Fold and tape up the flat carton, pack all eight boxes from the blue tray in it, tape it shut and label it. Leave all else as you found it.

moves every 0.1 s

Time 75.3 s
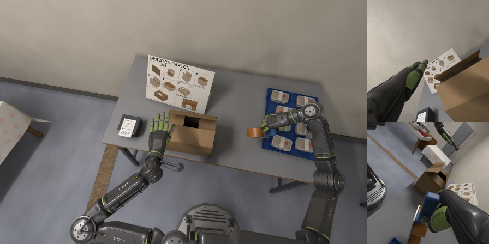C565 R603729342500600500400500503016t516532624i523562626m504564625r488554620l472559609e644709278 L478715330504587550492550414029t555396574i527357597m504347602r482355598l460377585e414701237

hold
R486509487501498500500
R472519475501495500500
R474522468500495500500
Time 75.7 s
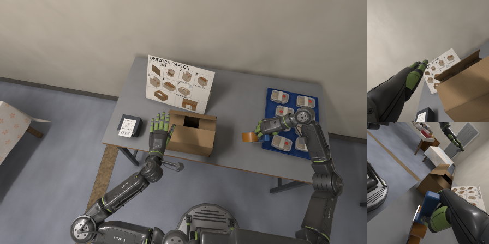C565 R595735335501600500400501498016t517532624i523563626m504564625r488554620l472559609e646714276 L478716330504587550492550414029t555396574i527357597m504347602r482355598l460377585e414701237

R484517467
R493514465
R499512464t505536482i497472487m501488494r500499500
R502512463
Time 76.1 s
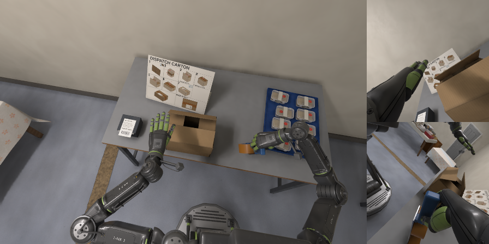C565 R592742320501600500400501497016t517532624i521563626m504563624r488554620l472559609e653722269 L478715330504587550492550414029t555396574i527357597m504347602r482355598l460377585e414701237

R503513463
R503516463i500473488m501490495r499501501e520508474
R502519465e519508473
R502525468t503537482r499502501e516509474
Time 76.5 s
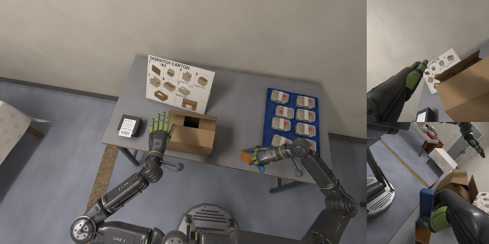C565 R593750305500600501400500497015t518533624i521564626m505563623r488554620l472559609e662726257 L478715329504587550492550414029t555396574i527357597m504347602r482355598l460377585e414701237

R502530473t503536482i499472487m500491496r500504501e513510475
R502535479
R502538486m500489496r501499500
R502537490
